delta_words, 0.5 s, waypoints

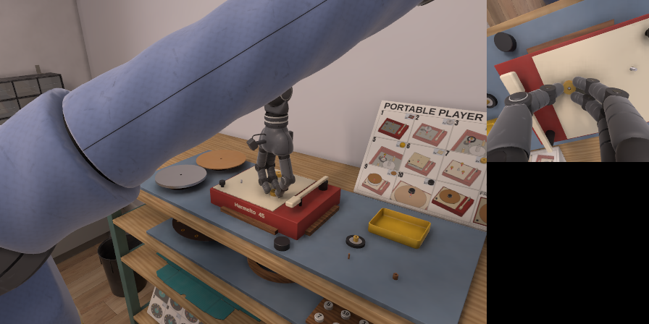R 74 419 815, -1 100 0, -48 0 88, 13, tips 0 -19 175, 15 18 178, -15 16 177. Base. Camera 506, -1 39 92, 100 3 0

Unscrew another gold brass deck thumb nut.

R right 1 away 1 tipaway 1 ccw 56 close 13t500505498i500494498m500497499 B500501500
